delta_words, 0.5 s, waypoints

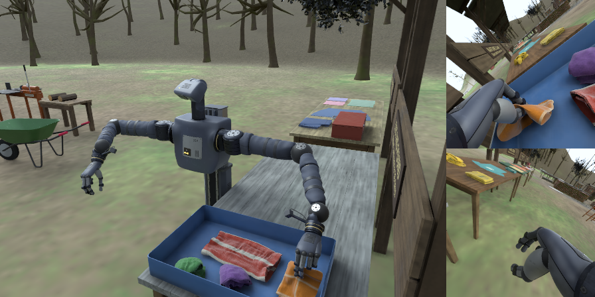R -620 654 1253, 18 96 -20, -51 -9 -86, 34, tips 15 22 124, 24 71 125, 6 71 125, -10 40 66, -22 39 60. L 238 731 780, -18 93 -33, 44 38 82, 0, tips 12 -40 125, 24 -49 125, 6 -53 125, -10 -42 56, -22 -42 51. Base. Camera 1616, -1 34 94, 100 2 0

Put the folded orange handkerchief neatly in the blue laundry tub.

R right 0 open 1t500499500i500500500m500500500r500500500l500500500 L right 9 down 24 away 28 tipnear 2 tipleft 1t508461478i494519491m499518490r499500500l501501501 B500500500
